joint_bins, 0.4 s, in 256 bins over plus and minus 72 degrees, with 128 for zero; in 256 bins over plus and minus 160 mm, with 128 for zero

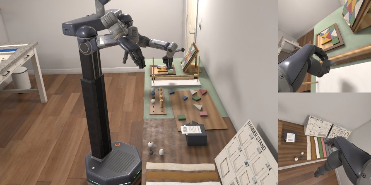R joints -8 107 63 75 -64 -101 -55, 545 -403 537, 3 0 -100, 100 -9 3, 96, tips 15 -12 123, 21 106 124, 4 106 125, -13 107 122, -28 104 102. L joints 86 58 -93 90 32 -115 135, 308 514 147, 0 1 -100, 70 -71 0, 23, tips 15 -27 124, 24 -65 125, 6 -66 125, -10 -43 56, -22 -42 51. Torso joints 757. Base. Camera 1225 -1439 1009, -48 75 -46, 85 52 -4

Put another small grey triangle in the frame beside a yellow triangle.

128 128 128 128 128 128 128 255 128 128 128 128 128 128 128 128 128 128 128 128 128 128 128 145 136 117 108 144 138 144 23 128 128 128 128 128 128 128 128 128 128 128 128 128 128 128 129 128 128 128
